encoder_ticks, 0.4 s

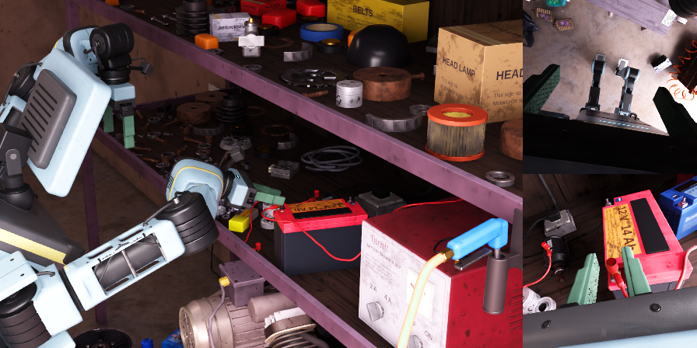R joints 145 7 -105 78 -139 82 -85, 736 -42 162, 90 -26 -36, -27 -96 0, 28. L joints 170 23 -83 83 -49 115 -108, 422 108 328, -1 -1 -100, 0 -100 1, 110. Torso joints 255. Camera -207 -1604 977, 46 80 -38, 86 -50 -1
3698,2122,858,2938,468,2976,1078,28,3980,2315,1099,2993,1490,3359,818,110,255

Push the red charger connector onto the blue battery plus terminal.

3696,2122,856,2939,466,2975,1082,28,3980,2314,1099,2993,1490,3360,818,110,255
